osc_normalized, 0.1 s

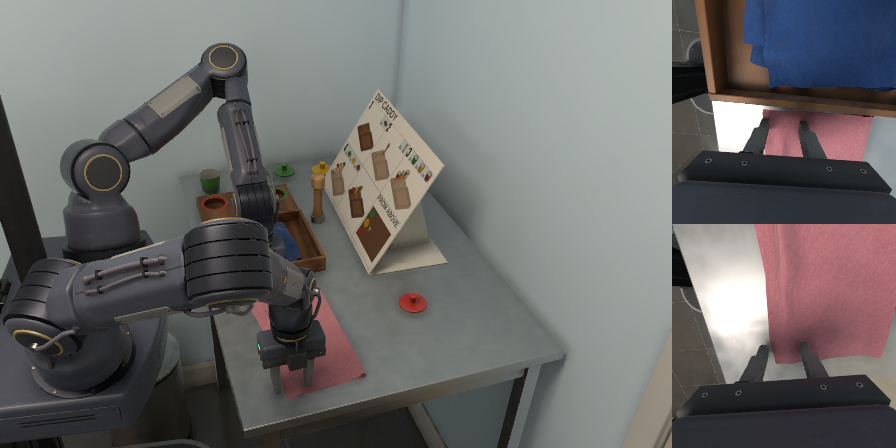R 400 -150 14, 0 0 -100, 99 15 0, 46. L 360 115 14, 0 0 -100, 99 16 0, 42. Base. Camera 323 -946 900, 15 81 -56, 98 -17 2

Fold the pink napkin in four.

[-0.009, 0.000, 0.036, 0.000, 0.000, 0.000, 0.16, -0.001, -0.002, 0.036, 0.000, 0.000, 0.000, 0.17, 0.000, 0.000, 0.000]
